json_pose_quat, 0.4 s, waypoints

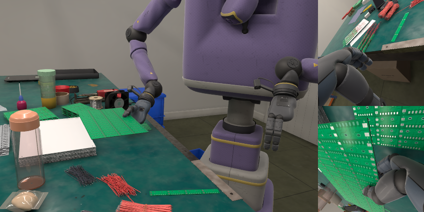R 304 -352 826, 98 -2 18, 18 0 -98, 0, tips 17 34 105, 26 45 106, 7 45 106. L 334 121 853, 0 0 -100, -100 0 0, 83, tips 17 11 104, 26 -92 107, 7 -92 107. Camera 1093 103 1135, -89 -37 -28, -39 92 3
{"right": {"position": [0.304, -0.352, 0.826], "rotation": [0.537, -0.450, 0.457, -0.547], "gripper": 0.000, "thumb": [0.017, 0.034, 0.105], "index": [0.026, 0.045, 0.106], "middle": [0.007, 0.045, 0.106]}, "left": {"position": [0.334, 0.121, 0.853], "rotation": [0.000, 0.707, -0.707, -0.001], "gripper": 0.083, "thumb": [0.017, 0.011, 0.104], "index": [0.026, -0.092, 0.107], "middle": [0.007, -0.092, 0.107]}}

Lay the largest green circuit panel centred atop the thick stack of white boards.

{"right": {"position": [0.323, -0.427, 0.821], "rotation": [0.535, -0.458, 0.460, -0.541], "thumb": [0.020, 0.058, 0.092], "index": [0.026, 0.028, 0.095], "middle": [0.007, 0.035, 0.101]}}
